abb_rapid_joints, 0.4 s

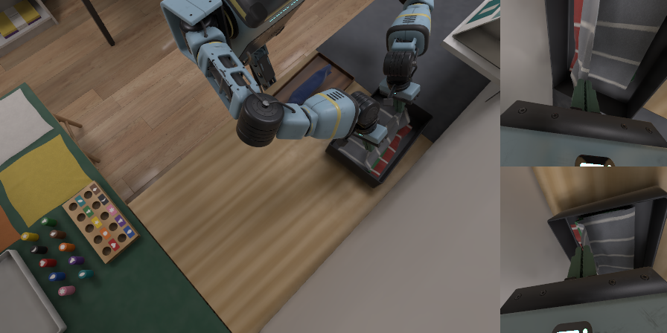R joints 124 21 -112 93 -106 54 -11, 597 -43 124, 43 18 -89, -90 2 -43, 2. L joints 105 31 -88 100 54 -88 -19, 578 156 110, 42 16 -89, -90 2 -43, 1. Torso joints 427. Base. Camera 592 -583 1004, -24 23 -94, 70 72 0
T_ROB_R: MoveAbsJ [123.8,20.7,-111.6,92.8,-106.1,54.2,-11.0], vmax, fine, tool0;
T_ROB_R: g_MoveTo 1.8;
T_ROB_L: MoveAbsJ [104.6,31.2,-88.4,100.4,54.1,-88.3,-19.2], vmax, fine, tool0;
T_ROB_L: g_MoveTo 1.5;
Set_torso [426.9];
Set_base [0.0,0.0,0.0];

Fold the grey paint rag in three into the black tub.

T_ROB_R: MoveAbsJ [122.8,20.1,-111.7,92.8,-102.2,56.3,-13.5], vmax, fine, tool0;
T_ROB_R: g_MoveTo 4.5;
T_ROB_L: MoveAbsJ [104.1,31.6,-88.7,100.2,58.6,-88.1,-19.0], vmax, fine, tool0;
T_ROB_L: g_MoveTo 0.7;
Set_base [-0.1,0.0,0.0];
